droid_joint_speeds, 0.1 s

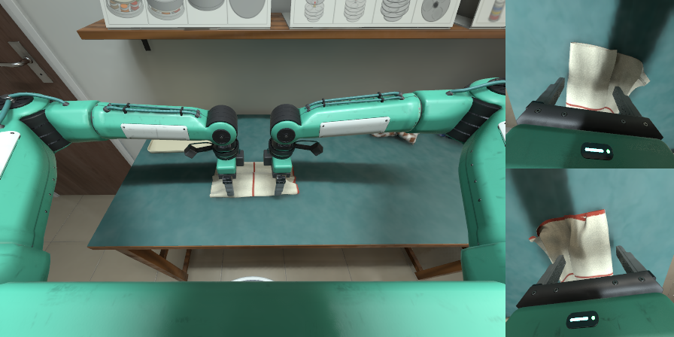R joints 97 31 -102 117 91 -80 -6, 478 -76 825, 1 0 -100, -100 -2 -1, 100. L joints 92 31 -96 117 88 -84 -2, 475 68 824, 1 -1 -100, 100 3 1, 96. Torso joints 501. Base. Head 0 50. Camera 132 0 1287, 64 0 -77, 0 -100 0

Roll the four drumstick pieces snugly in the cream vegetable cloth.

[-0.04, 0.01, -0.03, 0.13, -0.08, 0.03, 0.12, 0.12, -0.04, 0.01, -0.02, 0.12, -0.06, 0.02, 0.11, 0.17, 0.000, 0.000, 0.000, 0.00, 0.00, 0.00]
